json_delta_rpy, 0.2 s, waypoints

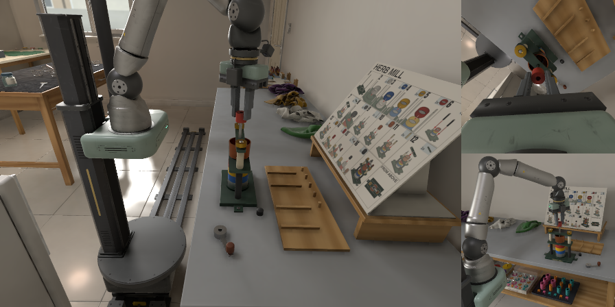R 435 -283 1033, 0 0 -100, 77 -64 0, 27. Base. Camera 398 -891 1240, 2 88 -47, 100 -1 3

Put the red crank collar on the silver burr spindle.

{"arm": {"position": {"x": 0.0, "y": 0.0, "z": -2.8}, "grip": 0.17}, "base": {"forward": 0.0, "left": 0.4, "turn_left": 0.0}}
